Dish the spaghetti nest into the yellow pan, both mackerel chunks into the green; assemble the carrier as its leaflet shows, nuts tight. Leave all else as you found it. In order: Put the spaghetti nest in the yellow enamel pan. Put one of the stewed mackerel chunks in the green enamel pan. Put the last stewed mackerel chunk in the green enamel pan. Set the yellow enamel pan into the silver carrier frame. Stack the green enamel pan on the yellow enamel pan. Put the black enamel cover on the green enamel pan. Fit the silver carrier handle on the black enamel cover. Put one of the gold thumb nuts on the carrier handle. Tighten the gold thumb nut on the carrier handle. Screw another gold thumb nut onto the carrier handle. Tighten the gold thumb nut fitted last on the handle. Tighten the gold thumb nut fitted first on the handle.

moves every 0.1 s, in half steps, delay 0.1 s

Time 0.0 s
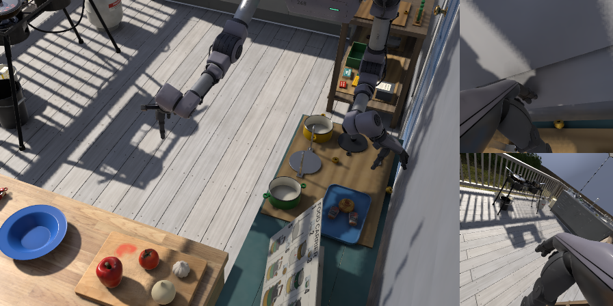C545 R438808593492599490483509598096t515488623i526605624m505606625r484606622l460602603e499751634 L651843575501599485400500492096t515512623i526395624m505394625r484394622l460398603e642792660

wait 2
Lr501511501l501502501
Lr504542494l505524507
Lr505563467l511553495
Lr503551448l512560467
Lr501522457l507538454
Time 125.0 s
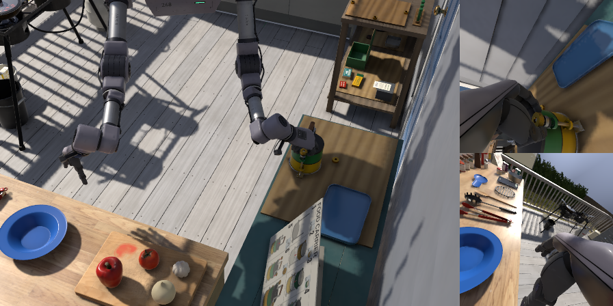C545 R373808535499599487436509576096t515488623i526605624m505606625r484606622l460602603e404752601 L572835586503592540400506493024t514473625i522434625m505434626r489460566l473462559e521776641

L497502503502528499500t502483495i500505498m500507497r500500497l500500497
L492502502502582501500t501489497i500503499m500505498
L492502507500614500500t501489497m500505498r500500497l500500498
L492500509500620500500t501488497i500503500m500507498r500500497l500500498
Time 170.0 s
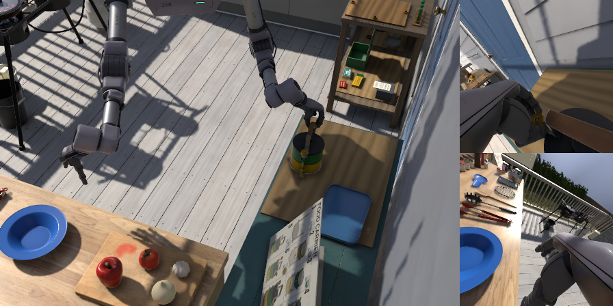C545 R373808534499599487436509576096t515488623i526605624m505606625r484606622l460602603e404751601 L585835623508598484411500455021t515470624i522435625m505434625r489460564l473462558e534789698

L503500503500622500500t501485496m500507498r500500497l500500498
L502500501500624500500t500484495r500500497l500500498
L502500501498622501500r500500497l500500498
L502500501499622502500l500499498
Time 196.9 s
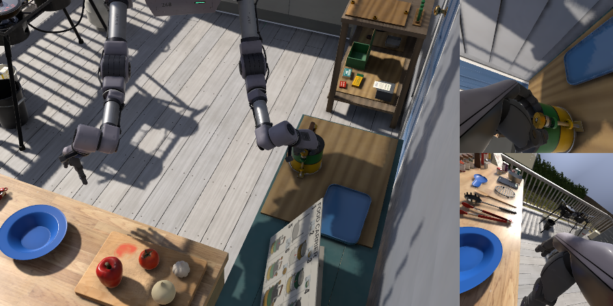C545 R373808535499599487436509576096t515488623i526605624m505606625r484606622l460602603e404751601 L572836586499591541402507484033t515477624i523429625m505429625r489460566l473462559e522774638

L498500501500514500500t500490500i499511500m500511500
L496500501500528500500t500492500i500501500m500502500
L494502502500540500500t501488496i499507497m500505497r500500499l500500499
L493502504500546500500t503473489i499514494m500512493r500500497l500500497
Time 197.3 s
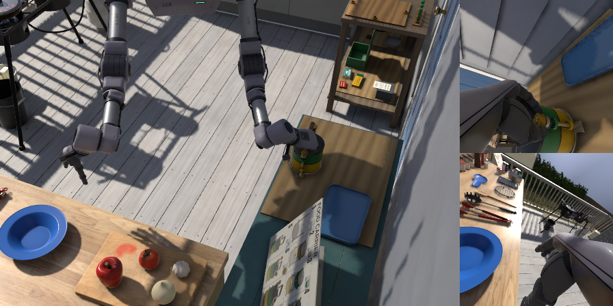C545 R373808535499599487436509576096t515488623i526605624m505606625r484606622l460602603e404751601 L572835586505591541400506498022t515471625i522434626m505435626r489460566l473462559e520779644

L497500503500546500500t504465482i498522491m500519490
L496500501500546500500t502469486i498520493m500517492r500500497
L496500501500548500500t501472488i499518494m500515493r500500497l500500498
L496500501500548500500r500500497l500500498
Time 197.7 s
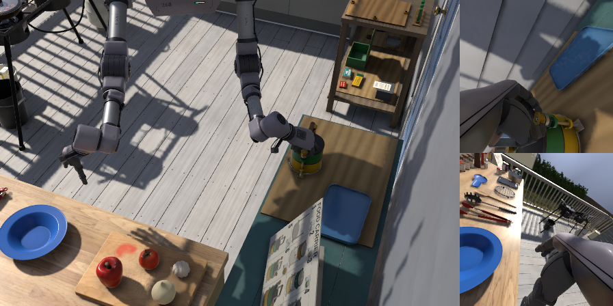C545 R373808535499599487436509576096t515488623i526605624m505606625r484606622l460602603e404751601 L571836587516591538404506526019t517469623i522434625m505435625r489460563l473462556e518784653

L496500501500546500500r500500497l500500498
L497500503500546500500t501476491i499516495m500514494r500499497l500499498
L497500503500544500500t502472488i499518494m500515493l500499498
L496500501500536500500t502469486i498520493m500517492r500499498l500499498
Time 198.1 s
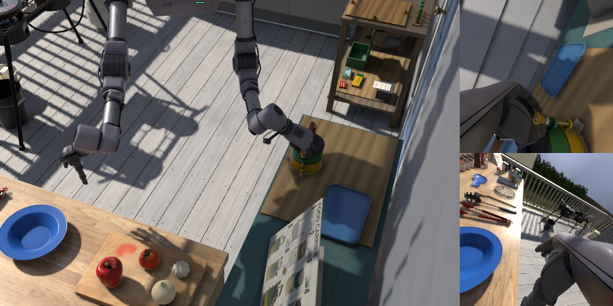C545 R373808535499599487436509576096t515488623i526605624m505606625r484606622l460602603e404751601 L571836587529591530420506560019t516469623i522434625m505435625r489460559l473462554e517789667

L498500501500524500500t502467484i498521492m500518491r500499498l500499498
L498500501500516500500
L498498501500516500500r500499499l500499499
L498500501498516501500t502468485r500499499
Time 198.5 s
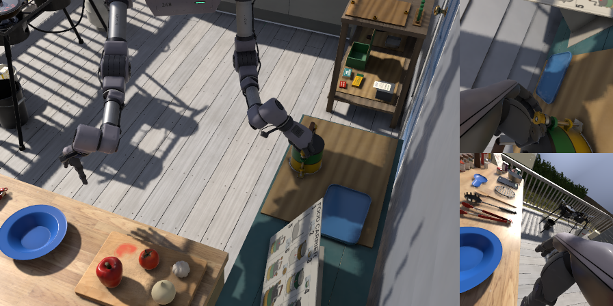C545 R373808535499599487436509576096t515488623i526605624m505606625r484606622l460602603e404751601 L571836587533591525430506571019t516468623i522434625m505435625r488458557l472461551e517790671

L498500501500516500500
L498500501500516500500
L498500501500516500500
L498498501500516500500
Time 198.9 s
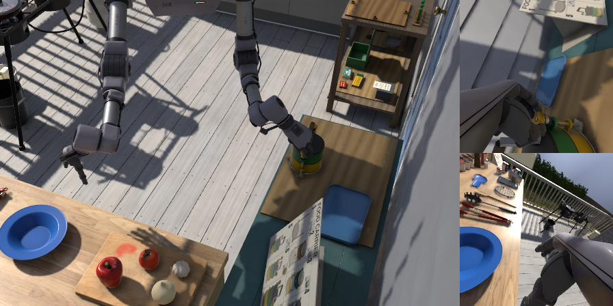C545 R373808535499599487436509576096t515488623i526605624m505606625r484606622l460602603e404751601 L571836587536591520439506579019t516468623i522434625m505435625r488457556l472460551e518791675

L498500501500516500500
L498500501500516500500
L498498501500516500500
L498500501500516500500
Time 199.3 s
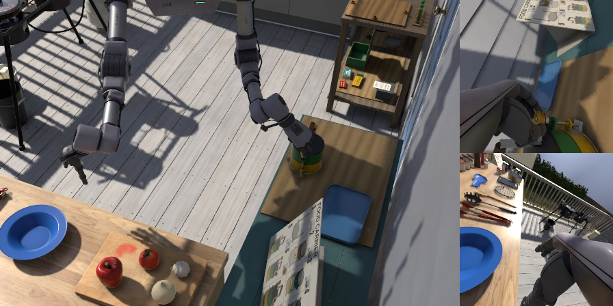C545 R373808535499599487436509576096t515488623i526605624m505606625r484606622l460602603e404751601 L571836587538591516449506585019t516468623i522434625m505435625r488457556l472460551e519791678

L498500501500516500500
L498500501500516500500
L498500501500516500500
L498498501500518500500
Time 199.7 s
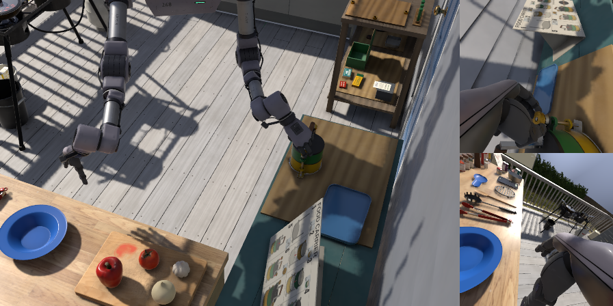C545 R373808535499599487436509576096t515488623i526605624m505606625r484606622l460602603e404751601 L571836587540591512458506590019t516468623i522434625m505435625r488457556l472460551e520791681

L498498501500518500500
L498500501500516500500
L498500501500516500500
L500500500500498500500
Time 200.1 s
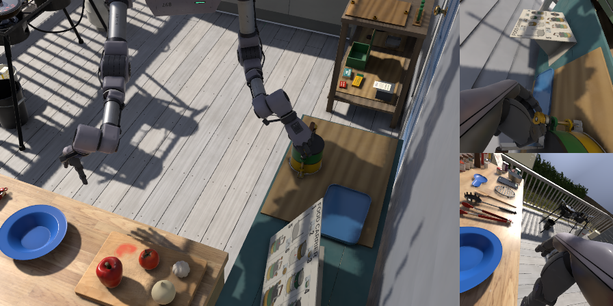C545 R373808535499599487436509576096t515488623i526605624m505606625r484606622l460602603e404751601 L571836587541591508468506595019t516468623i522434625m505435625r488457556l472460551e522791684

hold
Lt501468485m500519491
hold
hold
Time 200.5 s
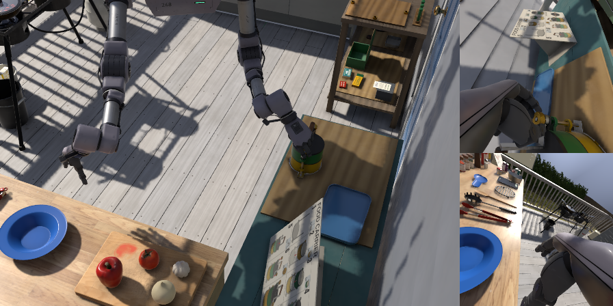C545 R373808535499599487436509576096t515488623i526605624m505606625r484606622l460602603e404751601 L571836587540591508466506594020t515469623i522434625m505435625r488457556l472460551e522791683

Lt501474489i499517494m500515493
Lt500490497i500507498m500506498
Lt500501500i500499500m500499500
hold
Li500499500m500499500
Lt499500500
Lt500502500i500498500m500498500
Lt500504500i500496500m500496500
Lm500496499
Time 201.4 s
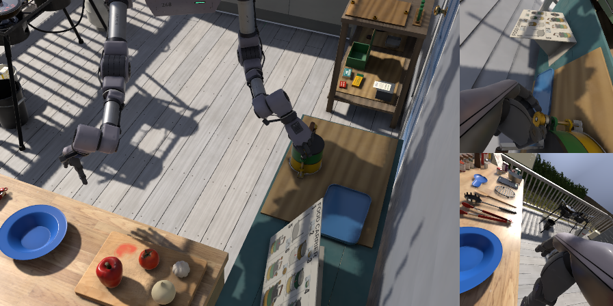C545 R373808535499599487436509576096t515488623i526605624m505606625r484606622l460602603e404751601 L571836587540591508466506594026t515472624i522431625m505432626r488457556l472460551e522791684

Lt500503500i500499500m500499500r500501502l500501502
Li500501500r500501505l500501504
L499500498500498500500r500503506l501502505
L499500498500492500500t500501501i500501500r500502506l500501505
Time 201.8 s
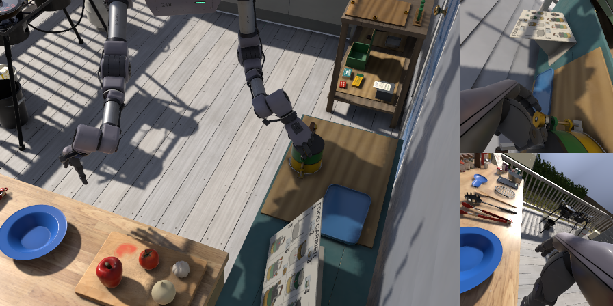C545 R373808535499599487436509576096t515488623i526605624m505606625r484606622l460602603e404751601 L571836587540591509466506594031t515475624i523429625m505430625r488459559l473461554e522791684

L499500496500464500500r500501505l500501504
L500500494500432500500l500500503
L501498489500412500500r500500502
L503496489499406498500r500500501l500500501
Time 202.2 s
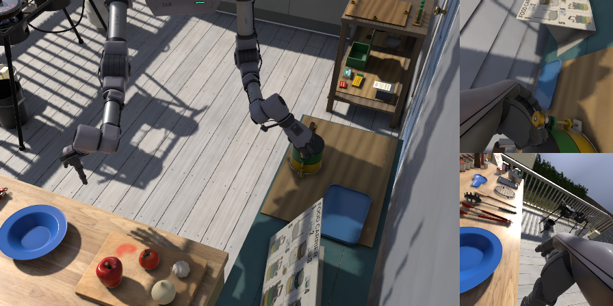C545 R373808535499599487436509576096t515488623i526605624m505606625r484606622l460602603e404752601 L571836587533591523432506573031t515476625i523430625m505430626r489460565l473462559e517790672

L505498490499408498500
L504498493501414498500
L503498497501440498500
L501496498
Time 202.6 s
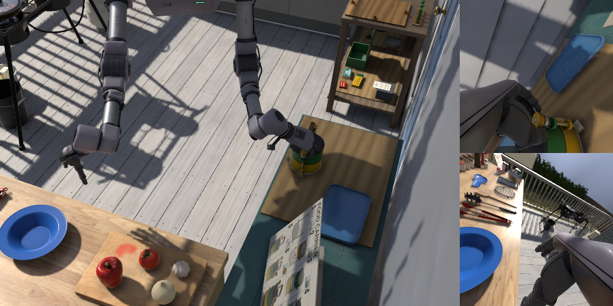C545 R373808534499599487436509576096t515488623i526605624m505606625r484606622l460602603e404752601 L571835586517591538404507525031t515476625i523430625m505430626r489460566l473462559e518783652

hold
hold
L500500500t500498500i500502500m500502500
L501502502501504502500t500495500i500505500m500505500
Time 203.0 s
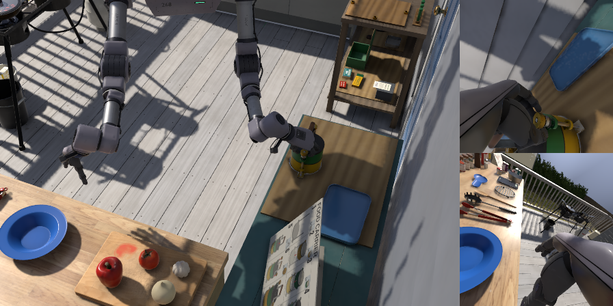C545 R373808535499599487436509576096t515488623i526605624m505606625r484606622l460602603e404751601 L571835586516591538403507523031t515476625i523430625m505430626r489460566l473462559e518783652

L499502502501508502500t500492500i499508500m500509500
L499500502500514500500t500495500i499505500m500506500
L496500501500524500500t500499499i500501499m500501499
L495502504500532500500t501484495i499508497m500507496r500500499l500500499
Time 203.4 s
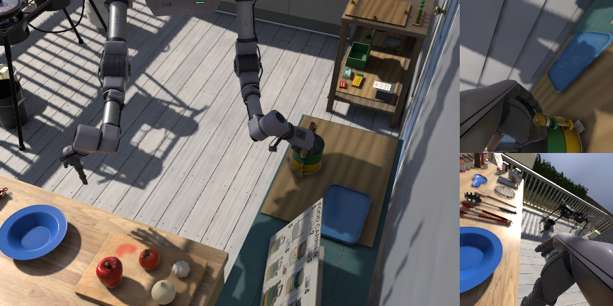C545 R373808535499599487436509576096t515488623i526605624m505606625r484606622l460602603e404751601 L572835586519591537406507533023t516472625i522434626m505434626r489460566l473462559e517785655

L497500503500536500500t503470488i499516494m500515492r500500497l500500497
L496500501500536500500t504462482i498522492m500520490
L496500501500536500500r500500497
L496498501498536501500i498523492r500500497l500500498
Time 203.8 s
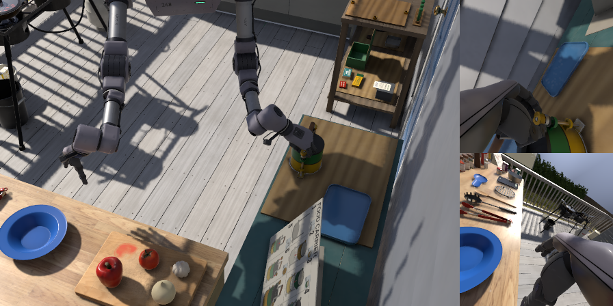C545 R373808535499599487436509576096t515488623i526605624m505606625r484606622l460602603e404751601 L571836587527591532415507553019t516468623i522434625m505435625r489460563l473462557e517787662

L498498501498538501500t503466484l500500498
L498500501500538500500r500500497l500500498
L498500501500536500500t501466484i498523491r500499497l500499498
L498500501499534498500
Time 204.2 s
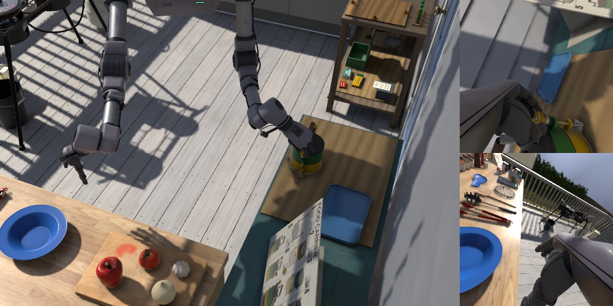C545 R373808535499599487436509576096t515488623i526605624m505606625r484606622l460602603e404751601 L571836587534591524432506573018t518468623i522434626m505435625r489460559l473462555e517790671

L498500501499528498500t500466484r500499498l500499498
L498500501500520500500
L498500499500514500500
L498500499500514500500m500520490r500499499l500499498
